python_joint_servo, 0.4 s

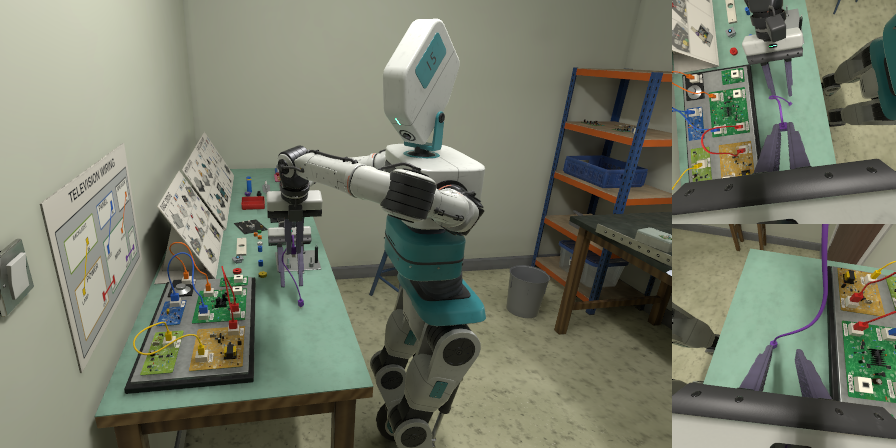R joints 78 34 -90 101 95 -54 -28, 441 22 920, -1 57 -82, 100 1 0, 42. L joints 121 45 -108 103 122 -75 -36, 441 135 1086, 0 -31 -95, -100 -1 0, 13. Torso joints 387. Base. Camera 499 1168 1565, -15 -92 -37, -99 15 2
right.servo_j([1.370, 0.585, -1.569, 1.770, 1.659, -0.945, -0.486])
right.gripper.move(0.042)
left.servo_j([2.112, 0.790, -1.882, 1.806, 2.132, -1.316, -0.628])
left.gripper.move(0.013)
torso.move(0.387)
base.move(0.000, 0.000, 0.000)

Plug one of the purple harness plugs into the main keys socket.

right.servo_j([1.370, 0.586, -1.568, 1.771, 1.659, -0.945, -0.486])
left.servo_j([2.112, 0.789, -1.882, 1.805, 2.133, -1.317, -0.629])
left.gripper.move(0.000)
